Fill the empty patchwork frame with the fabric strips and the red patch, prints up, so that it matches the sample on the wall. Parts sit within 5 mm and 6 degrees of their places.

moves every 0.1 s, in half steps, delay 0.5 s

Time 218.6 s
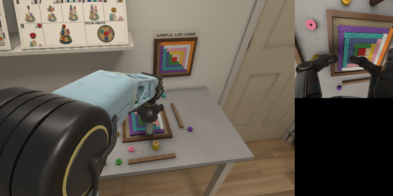C539 R496658388497599515487485598030t500472658i530624657m500526660r470622659e469539278

R500506504
R500502506
R500500506
R500500506
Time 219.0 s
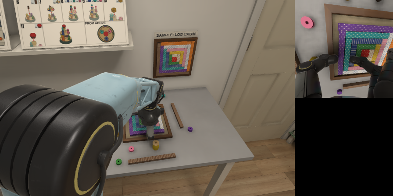C539 R497663389497599515487485598030t500472658i530624657m500526660r470622659e470540280

hold
R500498502
R500498502
hold
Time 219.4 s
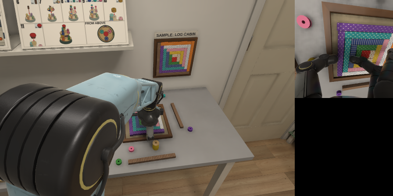C539 R497664390498599515487485598030t500472658i530624657m500526660r470622659e471540281

hold
R500500500
hold
R500500502
